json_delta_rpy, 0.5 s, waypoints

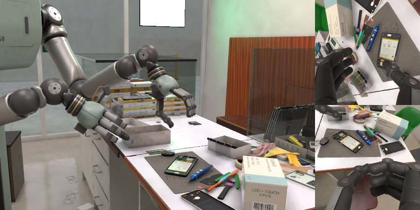R 598 -57 149, 72 40 -57, 60 -77 22, 0, tips 0 0 145, 23 11 108, 0 11 108, -23 11 108. L 712 115 179, 55 -8 -83, -83 -3 -55, 61, tips 0 40 145, 23 -39 147, 0 -38 147, -23 -39 146. Camera 1013 -813 417, -37 91 -20, 92 38 1

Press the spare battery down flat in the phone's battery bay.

{"right": {"position": {"x": 0.0, "y": -0.3, "z": -0.1}, "thumb": {"thumb_x": 0.0, "thumb_y": 0.4, "thumb_z": -0.2}, "index": {"index_x": 0.0, "index_y": 0.1, "index_z": -0.1}, "middle": {"middle_x": 0.0, "middle_y": -0.1, "middle_z": -0.2}, "ring": {"ring_x": 0.0, "ring_y": 0.0, "ring_z": 0.4}}, "left": {"position": {"x": -4.9, "y": 0.2, "z": 24.1}, "rotation": {"roll": -1.6, "pitch": -7.7, "yaw": 0.3}, "thumb": {"thumb_x": 0.0, "thumb_y": -0.5, "thumb_z": 0.0}, "middle": {"middle_x": 0.0, "middle_y": -0.3, "middle_z": -0.1}, "ring": {"ring_x": 0.0, "ring_y": 0.3, "ring_z": 0.4}}}
